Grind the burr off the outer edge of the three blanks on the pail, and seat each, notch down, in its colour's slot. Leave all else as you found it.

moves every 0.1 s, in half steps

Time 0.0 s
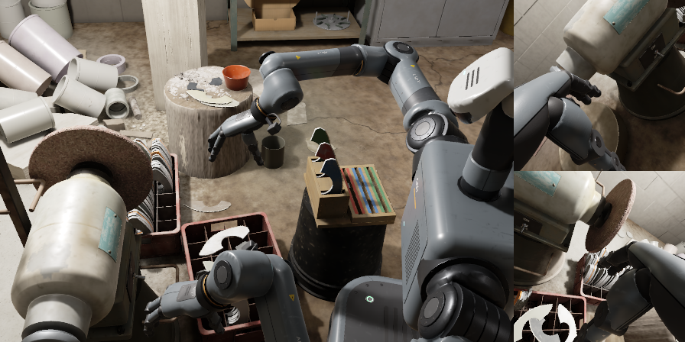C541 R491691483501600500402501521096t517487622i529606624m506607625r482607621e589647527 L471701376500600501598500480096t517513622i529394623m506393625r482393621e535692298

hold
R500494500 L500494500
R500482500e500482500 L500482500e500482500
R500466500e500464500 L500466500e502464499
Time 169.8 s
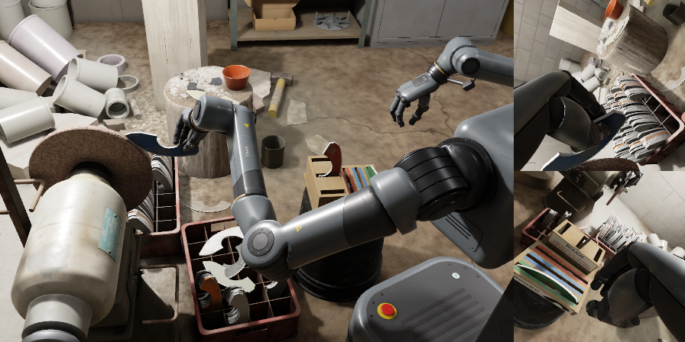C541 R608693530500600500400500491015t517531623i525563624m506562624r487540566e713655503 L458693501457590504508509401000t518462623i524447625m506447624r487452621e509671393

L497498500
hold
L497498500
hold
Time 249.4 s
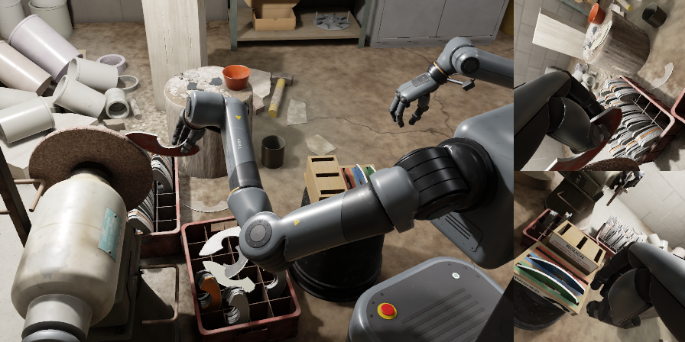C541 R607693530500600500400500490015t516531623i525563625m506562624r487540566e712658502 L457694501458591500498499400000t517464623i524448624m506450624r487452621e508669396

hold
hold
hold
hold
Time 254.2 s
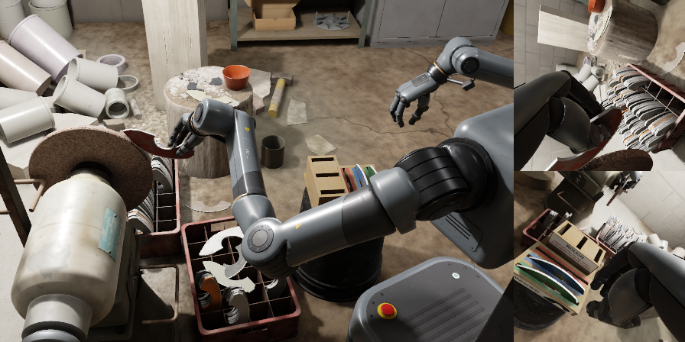C541 R607693530500600500400500490015t516531623i525563625m506562624r487540566e712658502 L454696501444583499500499400000t517464623i524448624m506450624r487452621e509671394

hold
L497498500500500500500
hold
hold
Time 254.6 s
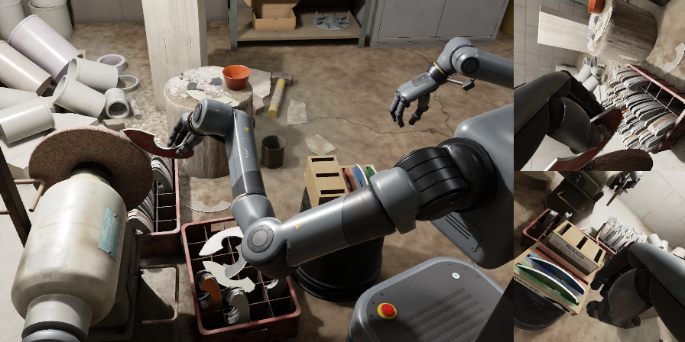C541 R607693530500600500400500490015t516531623i525563625m506562624r487540566e712658502 L454696500444583500499499400000t517464623i524448624m506450624r487452621e509671394

L499500498
L499498498
L503496500499500506500
L510494503497500510500
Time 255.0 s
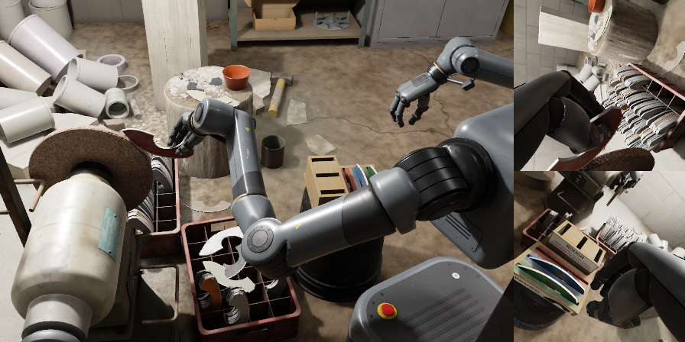C541 R607693530500600500400500490015t516531623i525563625m506562624r487540566e712658502 L454695500442581499499499400000t517464623i524448624m506450624r487452621e509671394

L510496503488500507500
L504494502480498503500
L501492504471498502500
L502494506466498502500
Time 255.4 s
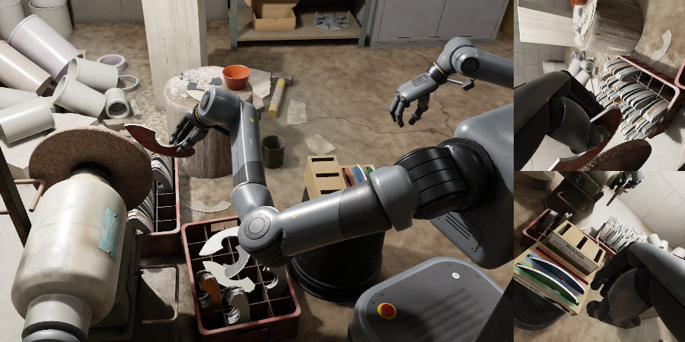C541 R607693530500600500400500490015t516531623i525563625m506562624r487540566e712658502 L455694500440579488500485401000t517464623i524448624m506450624r487452621e508668399

L502492506466496502500
L504492505466496502500
L502494503465498504500
L498498501465500507500
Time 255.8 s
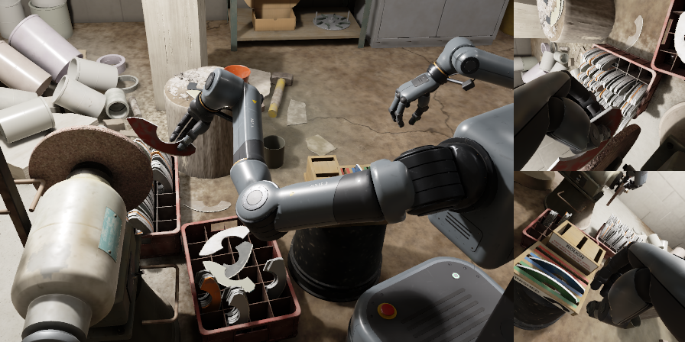C541 R607693530500600500400500490015t516531623i525563625m506562624r487540566e712658502 L455693501438570465503457410000t517464623i524448624m506450624r487452621e506663411

L496504498466504509500
L493508495467506510500
L491510495469506512500
L491512495469506512500
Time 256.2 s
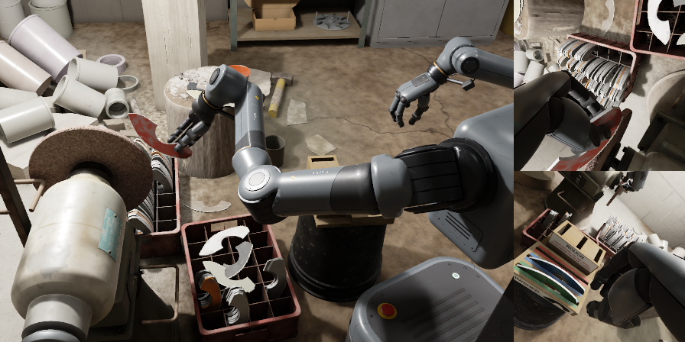C541 R607693530500600500400500490015t516531623i525563625m506562624r487540566e712658502 L453694499431554452504437422000t517464623i524448624m506450624r487452621e507660419

L492512493469508512500
L491510492469508512500
L492508493473506511500
L495508497479504509500
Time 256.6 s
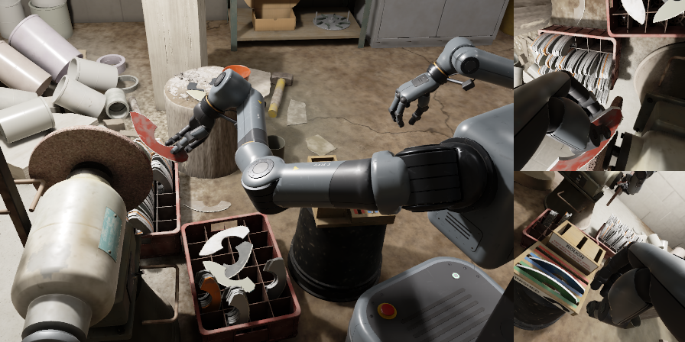C541 R607693530500600500400500490015t516531623i525563625m506562624r487540566e712658502 L451696498425539446507423436000t517464623i524448624m506450624r487452621e508659424

L496504498489504506500
hold
L502500499500500500500
hold
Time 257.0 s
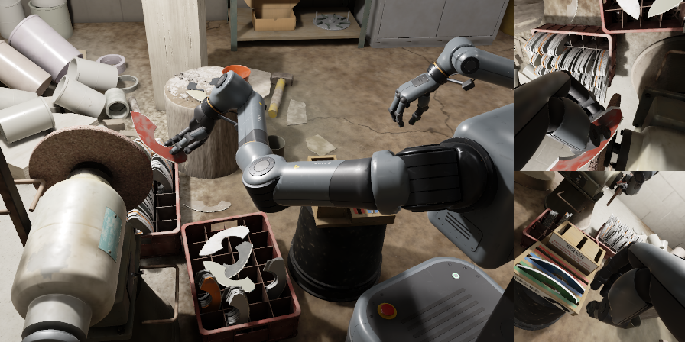C541 R607693530500600500400500490015t516531623i525563625m506562624r487540566e712658502 L451696497423534445508421440000t517464623i524448624m506450624r487452621e509659425

hold
hold
hold
hold
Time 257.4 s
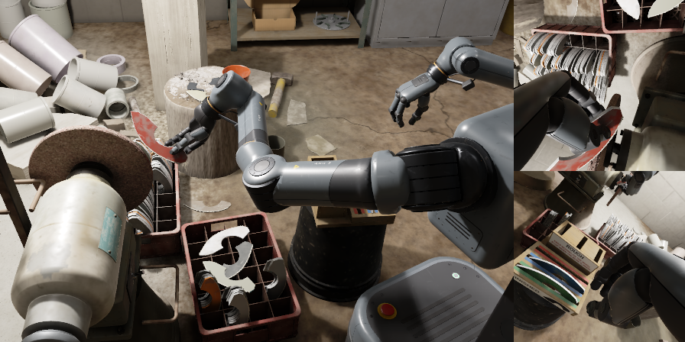C541 R607693530500600500400500490015t516531623i525563625m506562624r487540566e712658502 L451696497424534445508421440000t517464623i524448624m506450624r487452621e509659425

hold
hold
hold
L492506496500498503500
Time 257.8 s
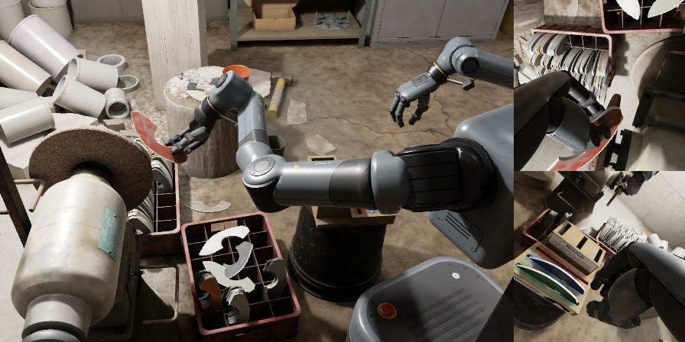C541 R607693530500600500400500490015t516531623i525563625m506562624r487540566e712658502 L451696497424534445508421440000t517464623i524448624m506450624r487452621e509659425

L485510494498496504500
L488510494500496503500t502470486m500516490
L493504498500496500500
L496502498500496497500
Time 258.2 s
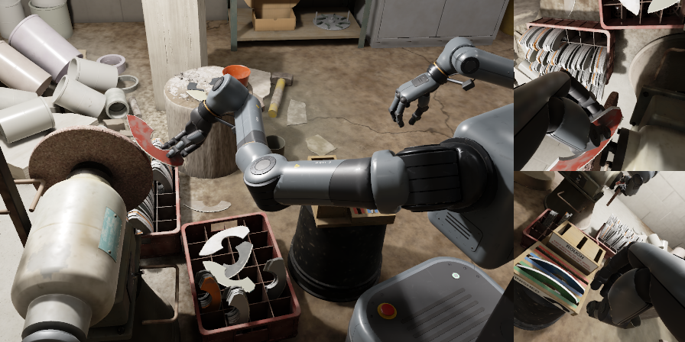C541 R607693530500600500400500490015t516531623i525563625m506562624r487540566e712658502 L449698496425533443511420441000t517464623i524448624m506450624r487452621e509659426

hold
L500498500502498499500
hold
hold
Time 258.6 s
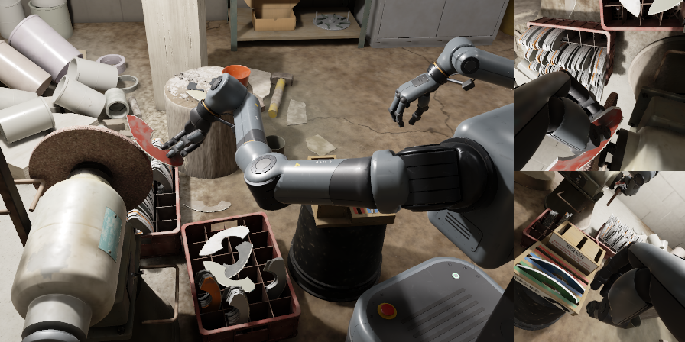C541 R607693530500600500400500490015t516531623i525563625m506562624r487540566e712658502 L449698496426534442510421440000t517464623i524448624m506450624r487452621e510659427

hold
hold
hold
hold
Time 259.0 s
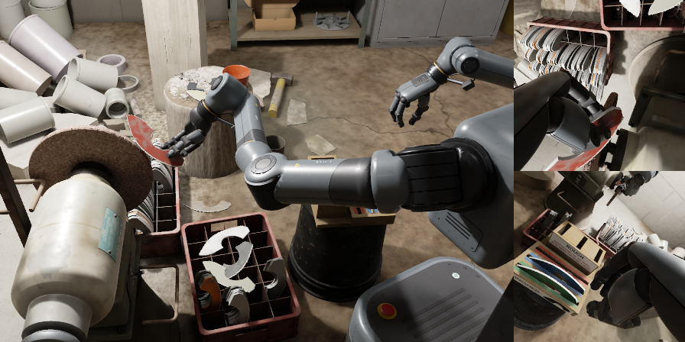C541 R607693530500600500400500490015t516531623i525563625m506562624r487540566e712658502 L449698496426534442510421440000t517464623i524448624m506450624r487452621e510659427

hold
hold
hold
hold
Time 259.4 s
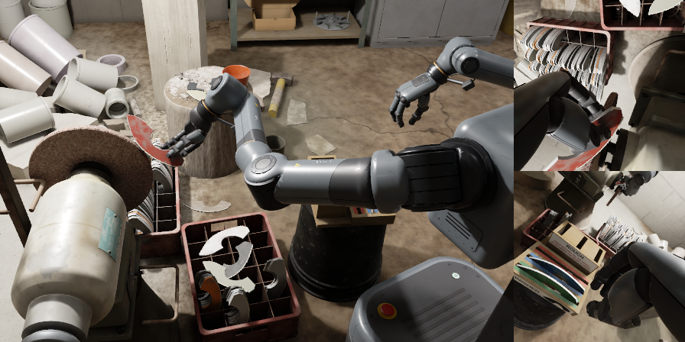C541 R607693530500600500400500490015t516531623i525563625m506562624r487540566e712658502 L449698496426534442510421440000t517464623i524448624m506450624r487452621e509659427

hold
L498498501502500499500
hold
L499500498502500499500
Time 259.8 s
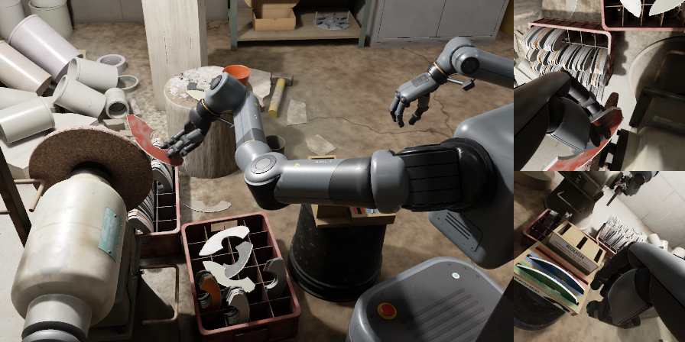C541 R607693530500600500400500490015t516531623i525563625m506562624r487540566e712658502 L448698497426535442510421440000t517464623i524448624m506450624r487452621e509659427

hold
hold
hold
hold
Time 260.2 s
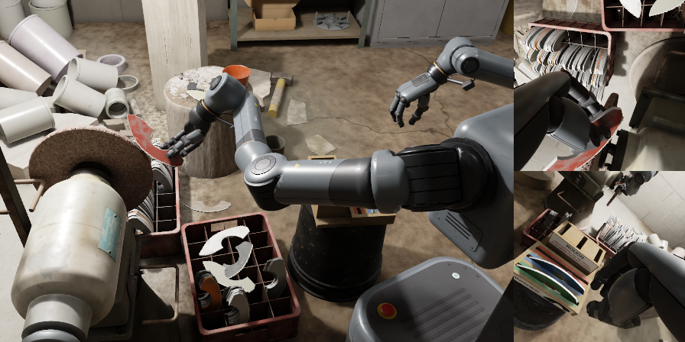C541 R607693530500600500400500490015t516531623i525563625m506562624r487540566e712658502 L448698496426535442510421439000t517464623i524448624m506450624r487452621e509659427

hold
hold
hold
hold
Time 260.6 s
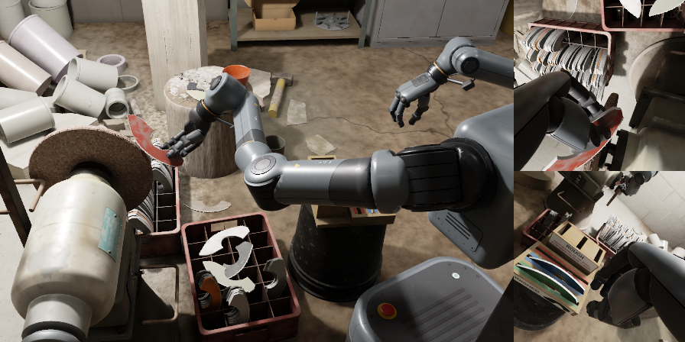C541 R607693530500600500400500490015t516531623i525563625m506562624r487540566e712658502 L448698496426535442510421439000t517464623i524448624m506450624r487452621e509659427

hold
hold
L500500500498496501500
L500498500497494505500
